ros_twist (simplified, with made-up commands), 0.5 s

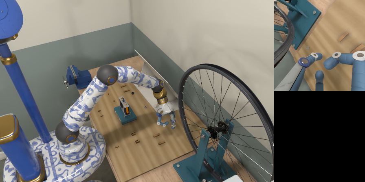R 594 -97 108, 9 -57 -82, -14 80 -58, 9, tips 0 0 147, 16 10 108, -16 10 108. Base. Camera 87 -810 1140, 29 69 -66, 90 -43 -4

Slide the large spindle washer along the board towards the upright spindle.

twist: {linear: {x: 0.098, y: -0.088, z: -0.073}, angular: {x: -0.40, y: -0.06, z: 0.00}}
gripper: {position: 0.010}
thumb: {thumb_x: 0.000, thumb_y: 0.000, thumb_z: 0.000}
index: {index_x: 0.000, index_y: 0.000, index_z: 0.000}
middle: {middle_x: 0.000, middle_y: 0.000, middle_z: 0.000}
cmd_vel: {linear: {x: 0.000, y: 0.000}, angular: {z: 0.000}}
